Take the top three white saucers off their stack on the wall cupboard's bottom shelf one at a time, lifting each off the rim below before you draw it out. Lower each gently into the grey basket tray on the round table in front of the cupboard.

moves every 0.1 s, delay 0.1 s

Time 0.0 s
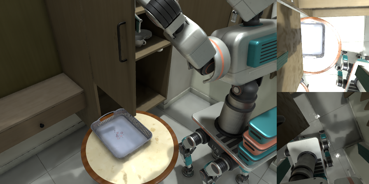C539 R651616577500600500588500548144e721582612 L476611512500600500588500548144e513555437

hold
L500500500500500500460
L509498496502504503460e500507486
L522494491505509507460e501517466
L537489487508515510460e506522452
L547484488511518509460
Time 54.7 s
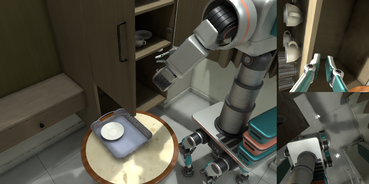C539 R651616577500600500588500548144e729556609 L528680575431548554533588465015e525650469

L498464563498513496500
L496466564498513496500
L494467564499513495500
L492470565499513495500e483465540
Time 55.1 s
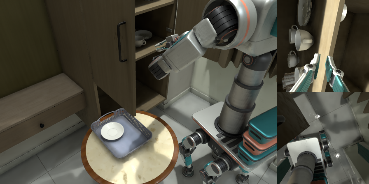C539 R651616577500600500588500548144e729556609 L527668596441552562531586459015e520642483

L490473566499513495500e484462540
L486478567499513496500
L483484568499512496500
L479493567499510496500
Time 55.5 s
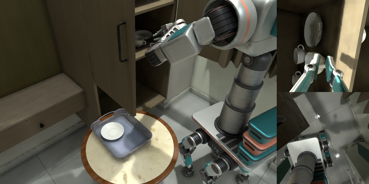C539 R651616577500600500588500548144e729556609 L524660618452555569529583453015e516631497

L476501565499508497500
L473510559
L473515552500503499500
L477517542
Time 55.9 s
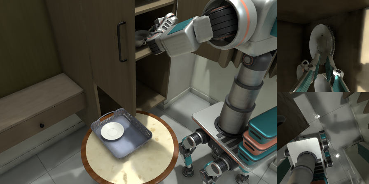C539 R651616577500600500588500548144e729556609 L516660639460557571528582450015e518621510

L482515531
L489510518
hold
hold
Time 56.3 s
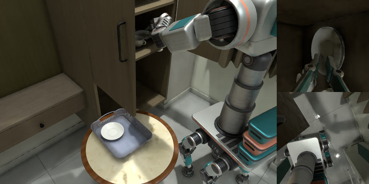C539 R651616577500600500588500548144e729556609 L511664649461557572528582450015e524617519

hold
hold
hold
L500501500
hold
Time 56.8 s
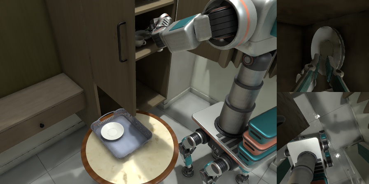C539 R651616577500600500588500548144e729556609 L511664649461557572528582450015e524617519

L499501500
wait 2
L498507503
L497513506
L496518509
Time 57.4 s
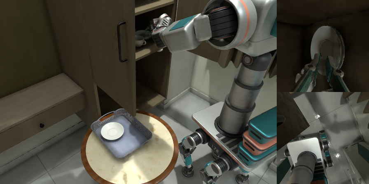C539 R651616577500600500588500548144e729556609 L510665649461557572528582450015e525617519

L496518509
L497515506
L498511502
L501507498
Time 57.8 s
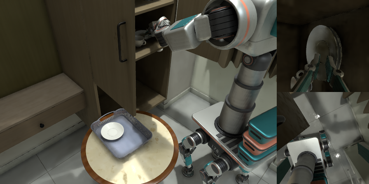C539 R651616577500600500588500548144e729556609 L509671652461557572528582450015e529617522

L502504495
L503503493
L503501493
L503500495
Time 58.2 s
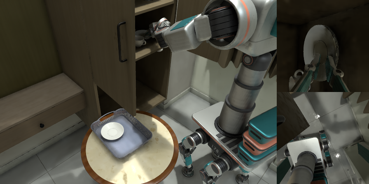C539 R651616577500600500588500548144e729556609 L510672650461557572527582450015e529618521

hold
L501498499
L501495499
L503491494502500501500e490500493
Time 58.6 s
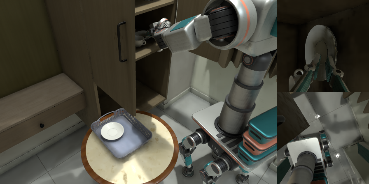C539 R651616577500600500588500548144e729556609 L510672650461557572527582450014e528619520

L507489489504500502500
L512494484507500504500
L517501482509500505500
L519508483509500505500
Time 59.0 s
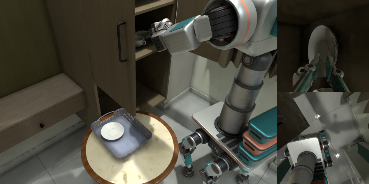C539 R651616577500600500588500548144e729556609 L513669646459553574525585454015e524620516

L516509486508500505500
L511507492506500503500
hold
L502501499
